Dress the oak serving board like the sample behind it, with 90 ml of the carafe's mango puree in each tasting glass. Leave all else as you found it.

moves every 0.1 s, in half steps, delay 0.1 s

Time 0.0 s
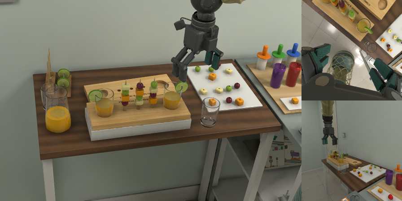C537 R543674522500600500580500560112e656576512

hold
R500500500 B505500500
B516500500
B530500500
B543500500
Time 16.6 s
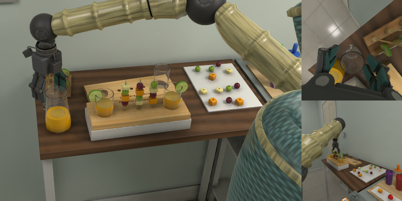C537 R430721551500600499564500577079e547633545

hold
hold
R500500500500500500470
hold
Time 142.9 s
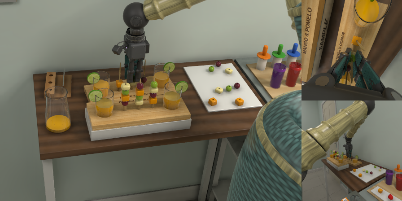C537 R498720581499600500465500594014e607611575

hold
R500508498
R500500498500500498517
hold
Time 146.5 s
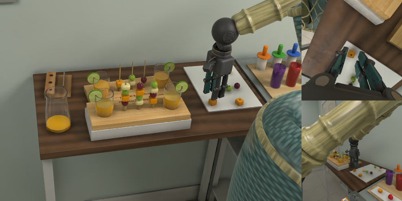C537 R569722569500600500448500585031e677611574

hold
hold
hold
R500508498500498500500
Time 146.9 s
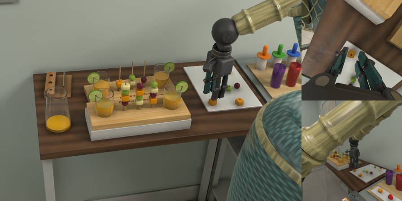C537 R569723569500600500448500585031e677611574

R500518498
R500530498500498500500
R502536498
R502532498e489512511
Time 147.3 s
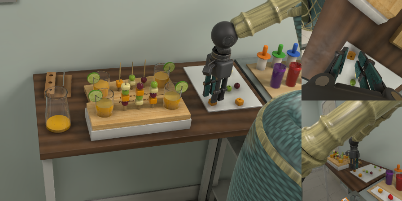C537 R569726569500600500446500584031e675611576

R500522500e493512509
R498510500
hold
hold
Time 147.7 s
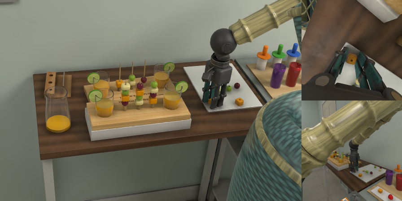C537 R570732569500600500446500584031e673613577

R500500500500498500483
R500500500
hold
hold
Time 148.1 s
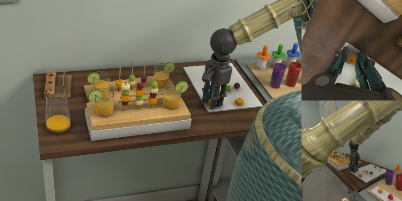C537 R570732569500600500446500584031e673614577

hold
hold
hold
hold
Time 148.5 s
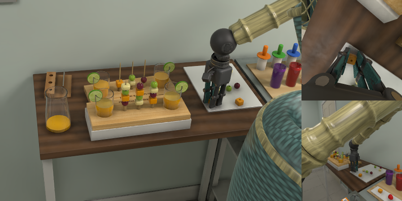C537 R570732569500600500446500584021e673613577

hold
hold
R500492498
R498484498
